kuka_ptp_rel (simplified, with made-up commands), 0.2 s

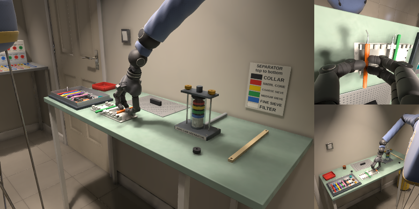R joints 78 73 -122 121 -31 -18 69, 525 -373 891, 21 29 -93, 56 75 36, 4, tips 0 -14 158, 15 12 160, -15 12 160. Torso joints 931. Base. Camera -481 -652 1267, 94 12 -32, 13 -99 0

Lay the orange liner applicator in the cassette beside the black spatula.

PTP_REL {A1 4.11, A2 0.30, A3 0.14, A4 1.80, A5 -5.08, A6 1.84, A7 0.17}
GRIP(0.0)
SET_torso({t1 1.4})
